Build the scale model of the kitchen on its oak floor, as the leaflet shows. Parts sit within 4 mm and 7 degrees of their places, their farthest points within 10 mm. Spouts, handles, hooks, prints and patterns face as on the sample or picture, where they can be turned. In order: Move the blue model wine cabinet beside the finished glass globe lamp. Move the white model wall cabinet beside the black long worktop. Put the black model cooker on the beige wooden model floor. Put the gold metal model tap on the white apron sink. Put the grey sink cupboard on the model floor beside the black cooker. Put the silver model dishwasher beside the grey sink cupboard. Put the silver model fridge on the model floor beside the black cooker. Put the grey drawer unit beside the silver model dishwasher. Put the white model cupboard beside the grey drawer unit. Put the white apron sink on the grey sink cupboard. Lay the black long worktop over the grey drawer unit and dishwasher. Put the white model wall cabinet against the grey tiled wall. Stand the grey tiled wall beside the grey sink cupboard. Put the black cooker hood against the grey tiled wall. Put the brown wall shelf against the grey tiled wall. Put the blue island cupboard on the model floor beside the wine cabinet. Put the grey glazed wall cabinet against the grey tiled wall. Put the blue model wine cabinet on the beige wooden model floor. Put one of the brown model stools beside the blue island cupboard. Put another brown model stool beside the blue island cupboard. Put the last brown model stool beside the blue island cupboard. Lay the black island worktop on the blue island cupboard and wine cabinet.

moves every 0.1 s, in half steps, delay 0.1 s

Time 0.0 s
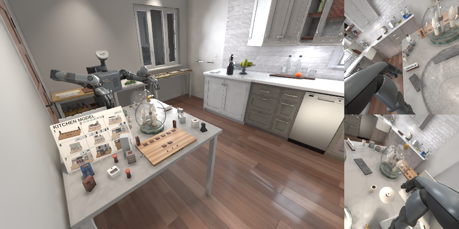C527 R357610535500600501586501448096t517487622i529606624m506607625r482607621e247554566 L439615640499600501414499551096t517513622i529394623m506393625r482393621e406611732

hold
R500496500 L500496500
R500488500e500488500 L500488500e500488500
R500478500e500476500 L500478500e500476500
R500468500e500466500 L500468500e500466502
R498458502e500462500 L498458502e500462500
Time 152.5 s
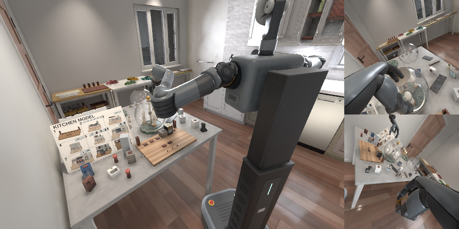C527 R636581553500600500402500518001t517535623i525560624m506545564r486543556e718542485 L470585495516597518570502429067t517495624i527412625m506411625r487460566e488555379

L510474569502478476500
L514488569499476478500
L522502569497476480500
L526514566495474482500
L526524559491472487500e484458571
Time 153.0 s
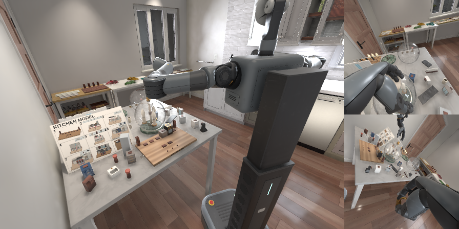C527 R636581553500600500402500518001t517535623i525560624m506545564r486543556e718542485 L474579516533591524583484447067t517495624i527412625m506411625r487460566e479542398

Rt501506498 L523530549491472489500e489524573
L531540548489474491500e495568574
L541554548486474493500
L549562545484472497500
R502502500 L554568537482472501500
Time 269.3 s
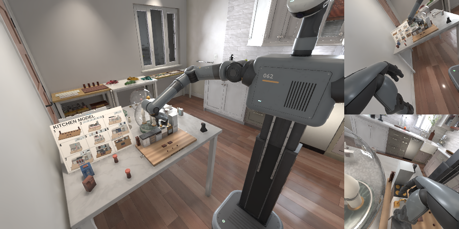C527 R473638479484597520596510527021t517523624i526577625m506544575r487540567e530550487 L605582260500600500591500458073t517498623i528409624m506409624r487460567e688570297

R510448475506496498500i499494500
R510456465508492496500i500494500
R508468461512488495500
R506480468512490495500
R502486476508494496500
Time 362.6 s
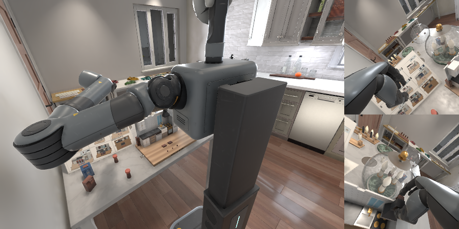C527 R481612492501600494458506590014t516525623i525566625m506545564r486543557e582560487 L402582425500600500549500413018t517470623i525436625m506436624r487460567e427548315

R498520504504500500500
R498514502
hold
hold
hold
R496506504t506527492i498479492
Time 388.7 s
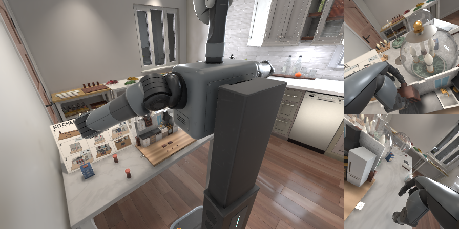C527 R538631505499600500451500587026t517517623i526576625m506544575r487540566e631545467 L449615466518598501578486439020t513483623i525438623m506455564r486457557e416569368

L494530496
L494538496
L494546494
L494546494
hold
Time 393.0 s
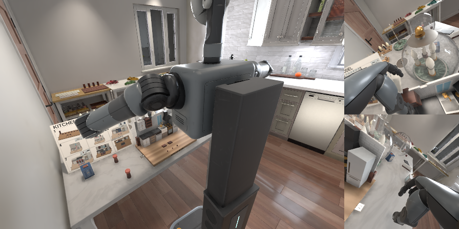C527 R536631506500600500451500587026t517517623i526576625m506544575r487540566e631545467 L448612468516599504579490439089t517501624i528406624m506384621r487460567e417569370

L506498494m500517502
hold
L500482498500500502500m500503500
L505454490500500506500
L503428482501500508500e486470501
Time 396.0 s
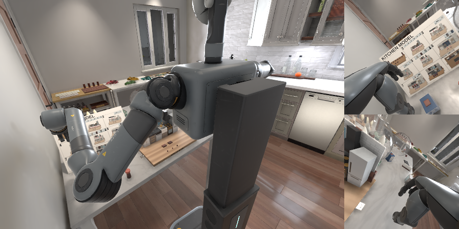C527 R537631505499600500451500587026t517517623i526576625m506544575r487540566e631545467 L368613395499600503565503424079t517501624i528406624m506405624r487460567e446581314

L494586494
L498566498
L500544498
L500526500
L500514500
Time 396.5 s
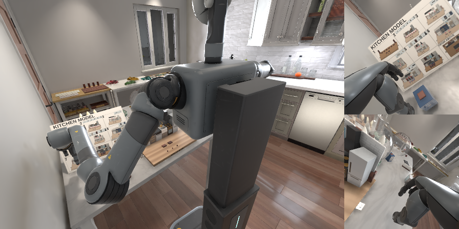C527 R537631505500600500451500587026t517517623i526576625m506544575r487540566e631545467 L366631393498600503564503423079t517501624i528406624m506405624r487460567e450586315

L500506500
hold
hold
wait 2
L514512507496498498500t500497500i500504500m500503500
L527528514494498496500t500495500i499506500m500505500
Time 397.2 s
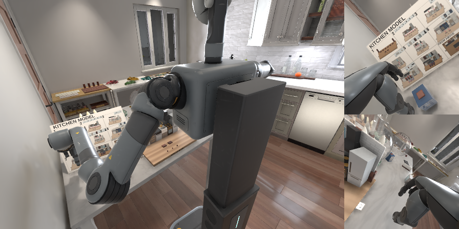C527 R537631505499600500451500587026t517517623i526576625m506544575r487540566e631545467 L366633393498600503564504423079t517501624i528406624m506405624r487460567e450587316

L523548513t500495500m500505500
L512564507498500498500t500496500m500502500
L504566504t500486500i499507500m500506499r500500498
L500556500t500497500i500502500m500502500r500500499
L500544498t500502500i500499500
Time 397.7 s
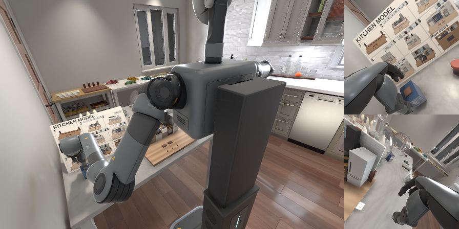C527 R537631505499600500451500587026t517517623i526576625m506544575r487540566e631545467 L371646396500600499565499424064t517493624i527413625m506411624r487460567e453591319

L500530500r500500501
L500518500
L500508500
hold
hold
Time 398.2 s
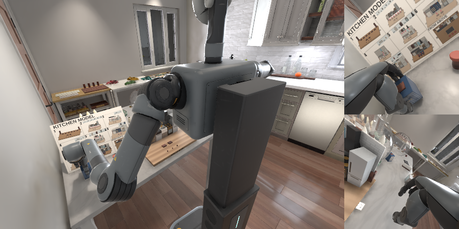C527 R537631505499600500451500587026t517517623i526576625m506544575r487540566e631545467 L371653396500600500565500424065t517494624i527413625m506412624r487460567e453592321

hold
Lt500495500i499506500m500505500
hold
Li499505500m500505500
Lt500496500i500505500m500505500
Lt500496500i500505500m500505500
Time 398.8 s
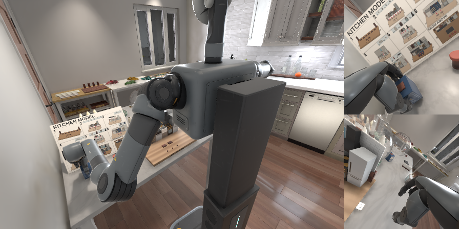C527 R537631505499600500451500587026t517517623i526576625m506544575r487540566e631545467 L371653396500600500565500424056t517490624i527418625m506417625r487460567e454592321

Lt500496500i500505500m500505500
Lt500496500i500505500m500505500
Lt500501500i500499500m500505500
Lt500496500i500501500m500501500
Lt501487498i500505499m500504498r500500498
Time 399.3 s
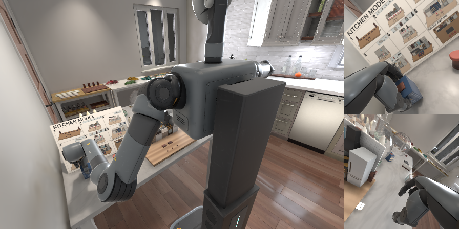C527 R537631505499600500451500587026t517517623i526576625m506544575r487540566e631545467 L371653396500600500565500424048t517488624i526423625m506424625r487460567e454592321

Lt501478497i499510499m500507498r500500497
Lt501479496m500509497
Lt501478496i499512498m500512497r500500497
Lr500500497
Lt502479496r500500497
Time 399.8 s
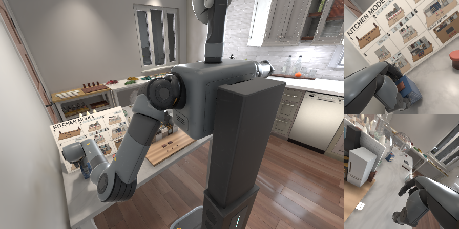C527 R537631505499600500451500587026t517517623i526576625m506544575r487540566e631545467 L371654396500600500565500424044t516485623i526424625m506423624r487460563e454592321

Lr500500497
hold
R500490500500504500500 L500488500r500499497
R498474504500512500500 L500466500
R496456506500520502500 L502442502
R495440508500526502500 L506424506500504500500r500499499
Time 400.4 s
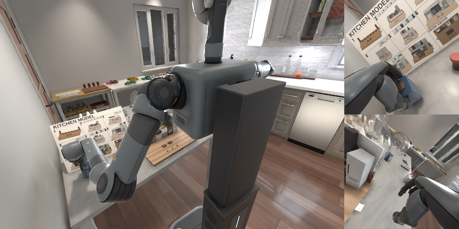C527 R537628505499600500455500589026t517517623i526576625m506544575r487540566e631544468 L371650396500600500565500424044t516485623i526424625m506424624r487459558e453592320

R493430512500532500500 L513412511500510500500
R493422514500536498500 L519404519500514500500
R493420514500536498500 L524402525500516500500
R491420515500536500500 L528406530500520498500
R491420515500536500500e474486526 L532408534500524498500
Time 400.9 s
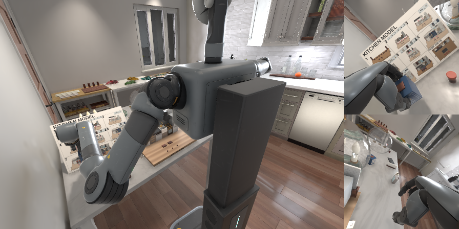C527 R535609509499600500484500599026t517517623i526576625m506544575r487540566e628540470 L375626399499600500557500418044t516485623i526424625m506424624r487458557e449585315

R493420514500536498500 L534408536500526500500
R493424512500534500500 L536408536500528500500
R493432512500532500500 L538412538500528500500
R495444512500528498500 L541412542500528500500
R497462508500520498500 L541414542500530498500
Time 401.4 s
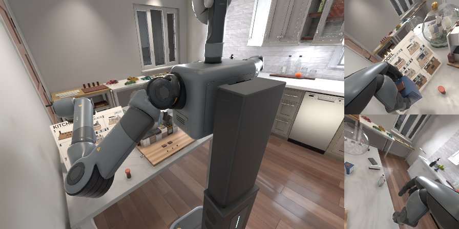C527 R533588512499600501517500599026t517517623i526576625m506544575r487540566e621537477 L384602409499600500535500406044t516485623i526424625m506424624r487458557e440577315

R498478506500512500500 L543416541500532498500
R498492502500506500500 L545416543500532500500t503478496r500499499
R500498500 L545420543500530500500
L541430540502528498500
L532450532502524498500
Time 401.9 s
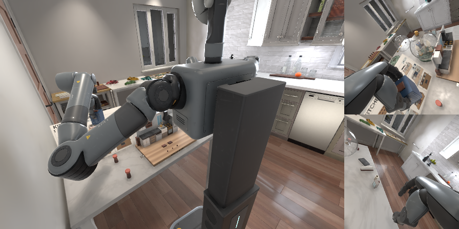C527 R532582514500600501528500596026t517517623i526576625m506544575r487540566e617537479 L396579421499600499507499400044t517485624i526424625m506424624r486457556e428569323

L524478525500518500500
L515494513500512500500
L504498504
L500500500
hold
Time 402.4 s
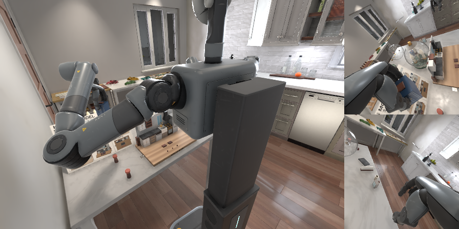C527 R532582514500600501527500596026t517517623i526576625m506544575r487540566e617537479 L401572426499600499492499400044t517485624i526424625m506424624r486457556e423565328

hold
B500500497
B500500486
B500500469
R504500500 L504498502 B500500453
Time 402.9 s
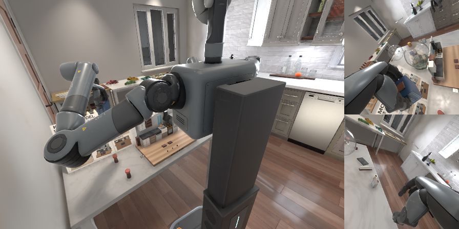C527 R535582514500600501530499596026t517517623i526576625m506544575r487540566e618537479 L402572429500600500490500401044t517485624i526424625m506424624r486457556e423565329

L506498506 B500500442
B500500434
R504500502 B500500430
B500500430
B499500433
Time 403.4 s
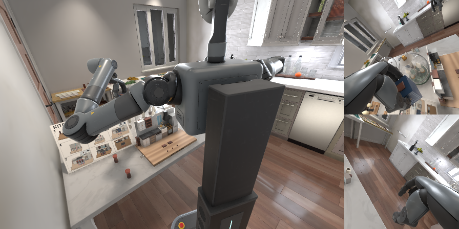C527 R569582511500600500551500586026t517517623i526576625m506544575r487540566e640537459 L420572461499600500467500406044t517485624i526424625m506424624r486457556e416565356

B499500439
B500500450
B500500463
L498500500 B500500479
R494500500 L496500498 B501500494
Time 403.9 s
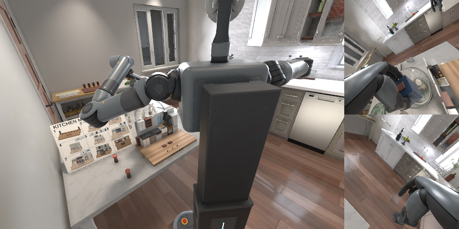C527 R594582503500600501566500575026t517517623i526576625m506544575r487540566e656537435 L439572481499600500450500413044t517485624i526424625m506424624r486457556e416565383

L494500496 B507500510
R496498500 B516500524
R496500506 L496502502 B527501537
B536502549
B543502558
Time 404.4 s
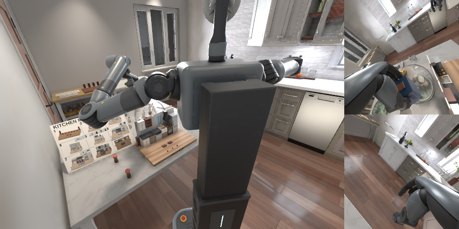C527 R585582514500600501561499579026t517517623i526576625m506544575r487540566e652537448 L431572481499600501456500410044t517485624i526424625m506424624r486457556e415565383

R494504506 B549503565
L496500498 B554504571
R496498498500498500500 B557504576
B557504574
B555504572
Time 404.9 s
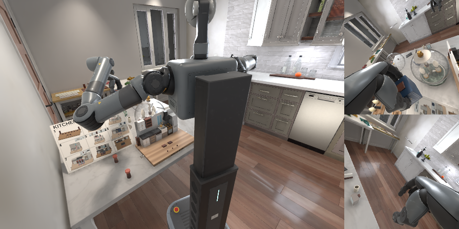C527 R540582550500600501538500593026t517517623i526576625m506544575r487540566e624537501 L400572478499600500480500402044t517485624i526424625m506424624r486457556e411565378

B552504568
B548503561
B541503551
B533502541
B523501529
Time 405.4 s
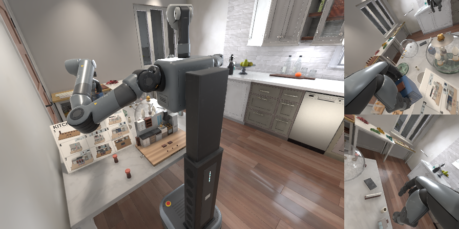C527 R496583570500600500516500599026t517517623i526576625m506544575r487540566e585537545 L376573469500600500503500400044t517485624i526424625m506424624r486457556e409565373

R508496496 L506496498 B513501515
R512498495500502502500 L508496499 B503501507
B495501509
R508496496 B489501522
R502496496 L504496494 B483500538
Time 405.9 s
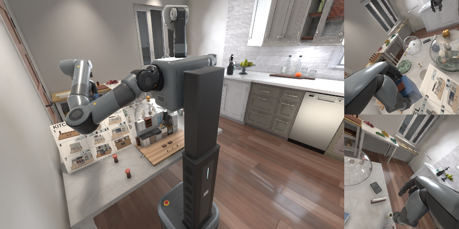C527 R485583572499600500511500599026t517517623i526576625m506544575r487540566e575537553 L371573464500600499509499400044t517485624i526424625m506424624r486457556e409565371

R496498494 B477499552
L497500490 B472499561
R500496494 B468498568
B464498574
R506498500500498500500 L506496500500498500500 B462497579
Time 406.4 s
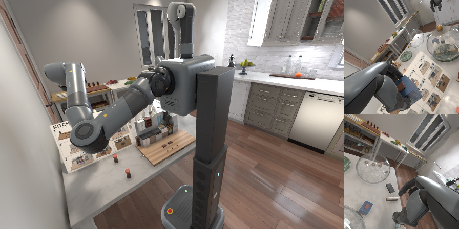C527 R469582555499600500493500600026t517517623i526576625m506544575r487540566e562537552 L376573428500600499526500404044t517485624i526424625m506424624r486457556e431565344

R504500500 B461497580
B461497581
B462497577
B464497573
B467497566
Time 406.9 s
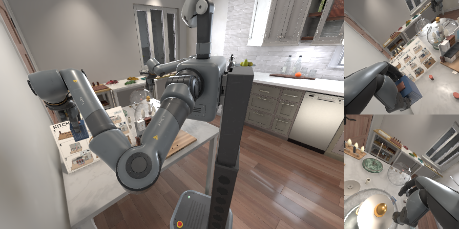C527 R451582518500600500461500592026t517517623i526576625m506544575r487540566e541538545 L403573369500600500556500417044t517485624i526424625m506424624r486457556e476565309

R502500504 B471498557
B476498546
B481499534
L494500506 B487499523
R498502504500502500500 B494499510
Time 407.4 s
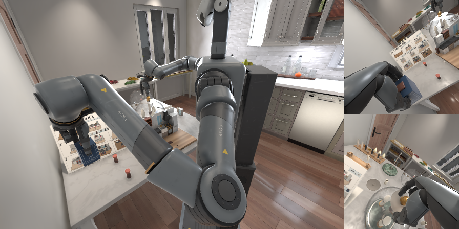C527 R447582495499600500445500584026t517517623i526576625m506544575r487540566e529537537 L427572339500600500570500429044t517485624i526424625m506424624r486457556e513565292

R498502506 L494500506500502500500t501478496m500510498
hold
L498500502
hold
hold
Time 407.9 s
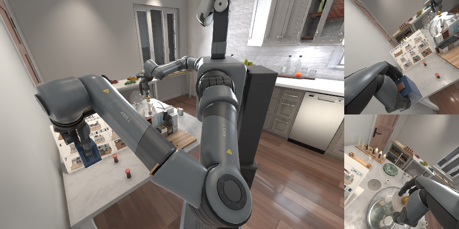C527 R446582495500600500445500584026t517517623i526576625m506544575r487540566e528537537 L427572339500600500570500429044t516485623i526424625m506424625r486457556e517565291

hold
hold
hold
hold
hold
